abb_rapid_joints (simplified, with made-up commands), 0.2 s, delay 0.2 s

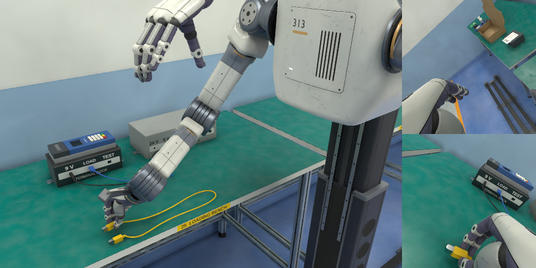R joints 17 25 -40 85 -13 -98 123, 505 -316 36, 20 -11 -97, 5 -99 12, 7, tips 15 34 124, 23 58 125, 6 55 125, -10 40 60, -21 40 54. L joints 116 14 -86 111 -99 95 -84, 449 -46 526, 0 0 -100, -100 0 0, 96, tips 15 12 123, 21 -106 124, 4 -106 125, -13 -107 122, -28 -104 102. Torso joints 859. Base. Camera 742 472 677, -51 -75 -43, -82 57 -1
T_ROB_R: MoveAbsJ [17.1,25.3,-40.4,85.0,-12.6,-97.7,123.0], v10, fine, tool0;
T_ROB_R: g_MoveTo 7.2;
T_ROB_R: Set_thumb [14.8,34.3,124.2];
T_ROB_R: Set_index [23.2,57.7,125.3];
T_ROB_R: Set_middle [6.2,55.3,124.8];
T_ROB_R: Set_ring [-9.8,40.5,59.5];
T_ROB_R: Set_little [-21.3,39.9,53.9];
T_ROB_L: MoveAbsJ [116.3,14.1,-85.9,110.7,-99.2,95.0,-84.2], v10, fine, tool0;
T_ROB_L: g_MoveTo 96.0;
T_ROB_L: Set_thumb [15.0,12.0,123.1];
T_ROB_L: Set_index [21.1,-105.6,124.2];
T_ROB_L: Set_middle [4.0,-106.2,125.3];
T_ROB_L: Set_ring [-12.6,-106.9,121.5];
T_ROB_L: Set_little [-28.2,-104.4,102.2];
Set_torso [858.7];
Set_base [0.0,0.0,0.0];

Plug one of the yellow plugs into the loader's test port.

T_ROB_R: MoveAbsJ [17.7,26.5,-40.9,87.5,-11.4,-99.8,122.7], v50, fine, tool0;
T_ROB_R: g_MoveTo 0.0;
T_ROB_R: Set_thumb [15.9,43.5,121.1];
T_ROB_R: Set_index [22.4,52.8,123.6];
T_ROB_R: Set_middle [6.0,51.4,122.9];
T_ROB_R: Set_ring [-9.8,41.8,56.3];
T_ROB_R: Set_little [-21.3,40.9,52.3];
T_ROB_L: MoveAbsJ [116.3,14.2,-85.9,110.7,-99.2,95.0,-84.2], v10, fine, tool0;
